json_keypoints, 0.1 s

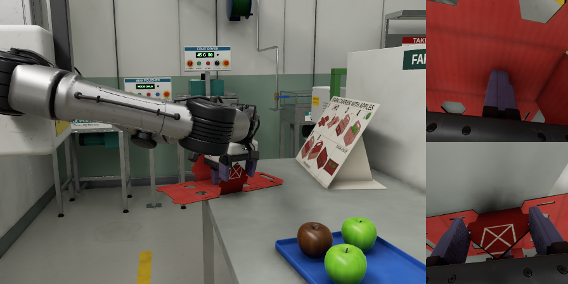R 554 13 922, -5 16 -99, -97 -26 0, 78. L 529 148 865, 0 0 -100, -26 97 0, 0. Base. Camera 247 -994 1209, 22 96 -18, 97 -23 -2
{"right": {"points": [560.0, -5.5, 1040.1, 601.9, 26.3, 921.5, 506.9, 0.4, 921.9]}, "left": {"points": [529.6, 148.1, 985.1, 526.8, 157.7, 865.1, 532.0, 138.4, 865.1]}, "base": [0.0, 0.0, 0.000]}

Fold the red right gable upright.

{"right": {"points": [558.5, 0.3, 1035.8, 594.5, 44.2, 920.2, 504.3, 19.7, 920.6]}, "left": {"points": [529.5, 148.0, 984.6, 526.4, 158.2, 864.6, 532.0, 137.3, 864.6]}}
